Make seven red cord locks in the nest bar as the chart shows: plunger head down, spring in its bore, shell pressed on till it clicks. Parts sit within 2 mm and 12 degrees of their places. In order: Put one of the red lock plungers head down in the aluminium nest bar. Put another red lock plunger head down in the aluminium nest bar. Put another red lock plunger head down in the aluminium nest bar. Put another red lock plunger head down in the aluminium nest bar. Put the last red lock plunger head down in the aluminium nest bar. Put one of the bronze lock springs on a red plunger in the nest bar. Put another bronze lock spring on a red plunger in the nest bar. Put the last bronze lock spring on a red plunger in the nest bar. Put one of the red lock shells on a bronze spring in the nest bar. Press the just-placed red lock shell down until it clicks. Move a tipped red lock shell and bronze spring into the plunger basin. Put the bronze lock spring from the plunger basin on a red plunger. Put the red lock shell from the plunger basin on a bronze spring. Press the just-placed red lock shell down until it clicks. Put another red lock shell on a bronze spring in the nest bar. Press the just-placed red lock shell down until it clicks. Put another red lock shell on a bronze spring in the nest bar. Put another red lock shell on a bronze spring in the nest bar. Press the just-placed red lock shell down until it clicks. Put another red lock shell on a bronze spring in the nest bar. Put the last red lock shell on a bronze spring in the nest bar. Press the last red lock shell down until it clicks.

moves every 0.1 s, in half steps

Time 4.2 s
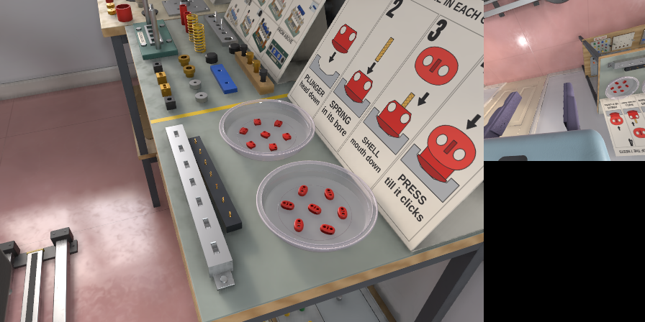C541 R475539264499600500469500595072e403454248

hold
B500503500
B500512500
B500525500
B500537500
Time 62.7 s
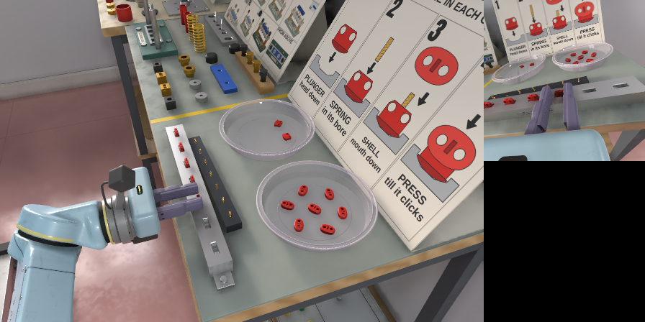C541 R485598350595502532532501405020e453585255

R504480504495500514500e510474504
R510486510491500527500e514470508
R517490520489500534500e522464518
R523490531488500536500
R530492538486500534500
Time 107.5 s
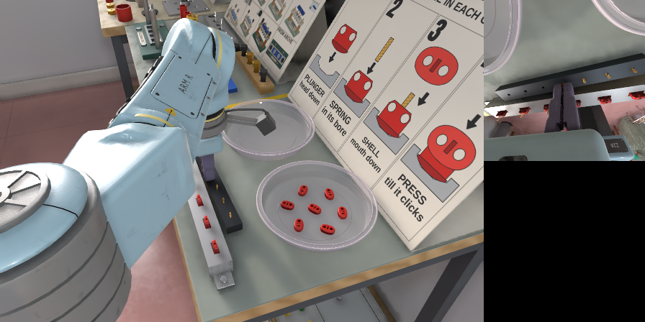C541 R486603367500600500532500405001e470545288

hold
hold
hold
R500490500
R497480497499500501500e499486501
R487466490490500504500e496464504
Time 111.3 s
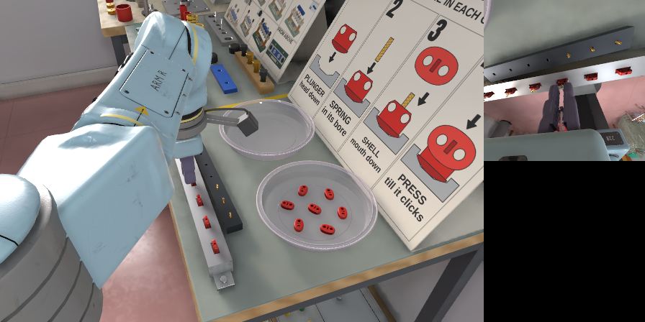C541 R479599361500600500532500405008e468541281

hold
hold
R500492500
R503482500
R518478498
R532482495e500498503
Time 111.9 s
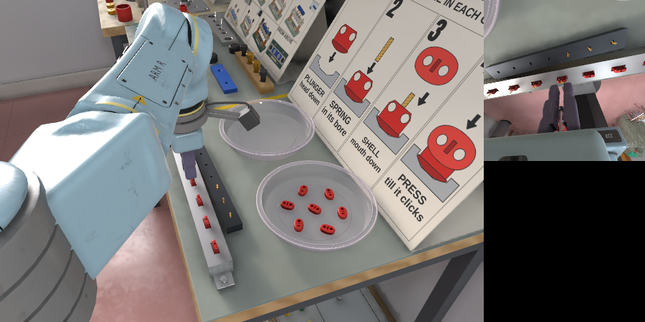C541 R481596361500600500532500405008e467538281

R538504495e503518500
R537526494e506530506
R523528497
R507516498
hold
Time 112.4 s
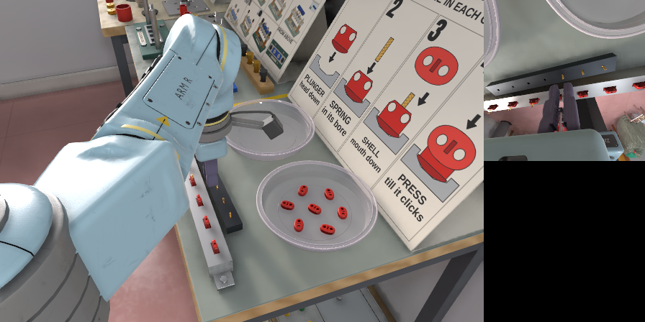C541 R488600360500600500532500405008e468543282

hold
hold
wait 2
R504506501
R506512500
R504514499
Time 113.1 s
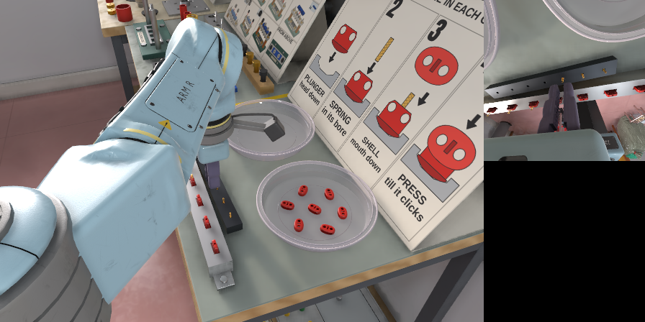C541 R489601360500600500532500405008e468544282

R501512499
R500510500
R499508501
hold
hold
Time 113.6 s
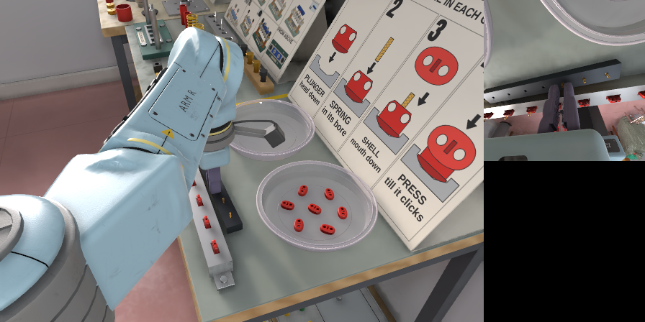C541 R489603360500600500532500405008e468546282

R501500499500500500492
hold
R500500500
hold
hold
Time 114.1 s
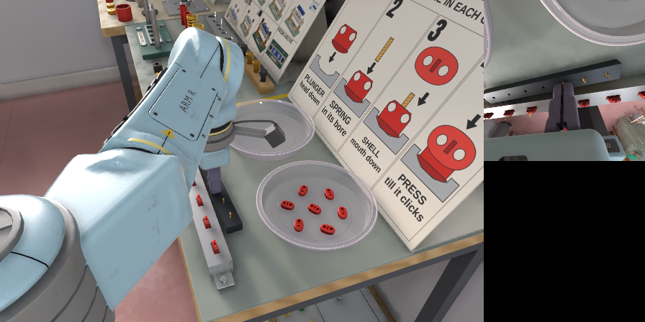C541 R489603360500600500532500405001e468546282

hold
R501492499e500500500
R499480496499500501500e499490499
R488464483490500504500e496462501
R477456472485500507500
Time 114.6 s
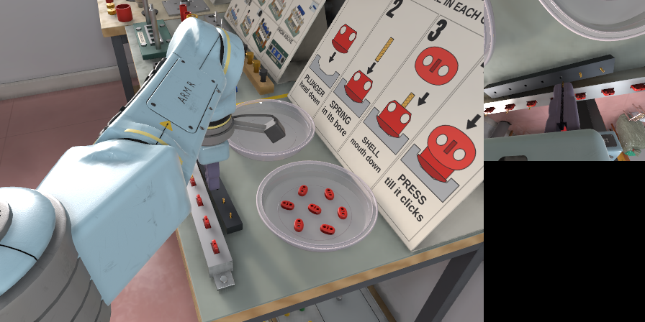C541 R488599358498600497532498405001e468542282

R473468468480500509500
R474486466479500510500
R484498479487500507500
R496504493
hold
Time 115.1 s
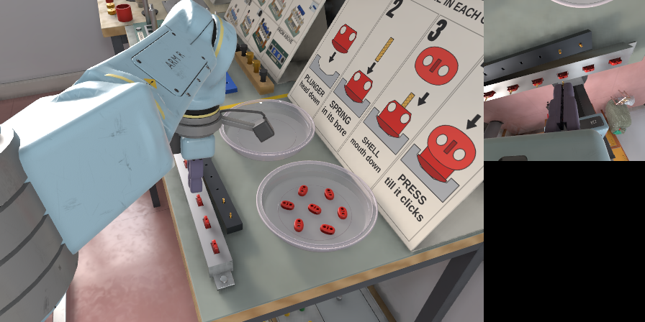C541 R483595352492599485532488406001e466532283

hold
hold
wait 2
R500506497
R500510494
R499510496
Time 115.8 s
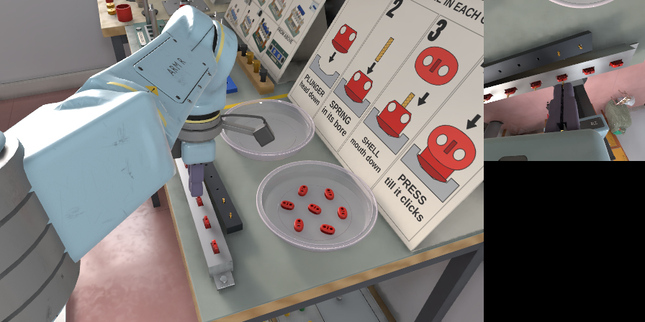C541 R483597351492599485532488406001e466533282

R499506499
R500504500
R500504500e501508499
Re501508499
R501500501
